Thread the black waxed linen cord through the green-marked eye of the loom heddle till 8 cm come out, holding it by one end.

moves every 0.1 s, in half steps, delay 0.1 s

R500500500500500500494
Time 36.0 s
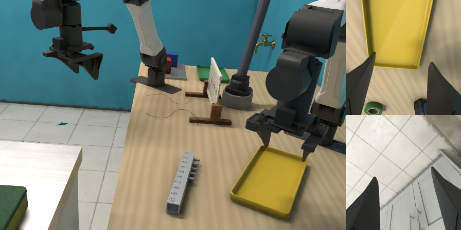C524 R445585493502600501581499441075 L563587406499600501581501442075

R519502497493496500500
R552506487484492501487
R590510484472484502500
R629508477460476505489
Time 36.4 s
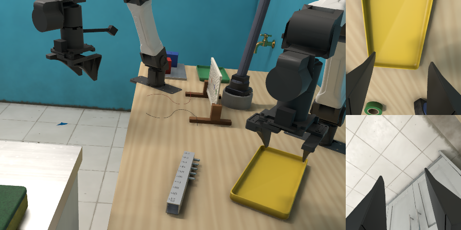C524 R447587493503600501581498442058 L563587406499600501581501442075

R650502466448470508500
R657502459441468508489
R651508456440468511500
R639516453442470514490
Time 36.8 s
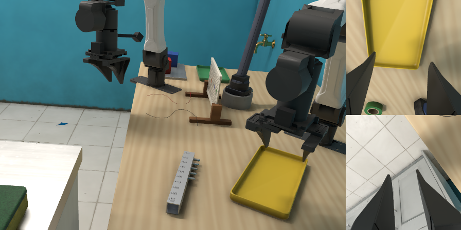C524 R466588493502599488589493455036 L563587406499600501581501442075

R637518450443472516500
R638516447442474514489
R642514450441476513500
R646514452442476510500
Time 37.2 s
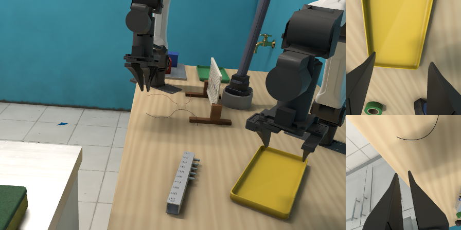C524 R491592491502594465597489477015 L563587406499600501581501442075

R642522457448478508500
R629530463456484505500
R604530465463492505500
R576524469469498504500
